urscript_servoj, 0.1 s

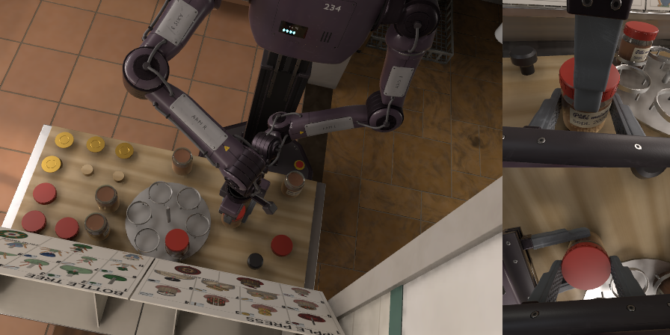R joints 77 23 -101 87 -74 -11 81, 465 -77 969, 0 0 -100, 95 -31 0, 58. L joints 16 12 -87 79 57 -25 -151, 461 -76 928, 91 -25 -34, -26 -97 0, 57. Torso joints 901. Base. Camera 953 -112 2227, -44 4 -90, -17 98 13
servoj([1.3501, 0.3995, -1.7583, 1.5109, -1.2877, -0.1903, 1.4195]) # right
rq_move(121) # right
servoj([0.2743, 0.2009, -1.5114, 1.3788, 0.9970, -0.4372, -2.6400]) # left
rq_move(123) # left
set_torso([0.901])
set_base([0.000, 0.000, 0.0000])

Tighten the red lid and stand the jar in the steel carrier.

servoj([1.3455, 0.4032, -1.7546, 1.5137, -1.2815, -0.1970, 1.9092]) # right
rq_move(151) # right
servoj([0.2743, 0.1998, -1.5121, 1.3764, 0.9944, -0.4387, -2.6407]) # left
rq_move(154) # left
set_base([0.000, 0.000, 0.0002])
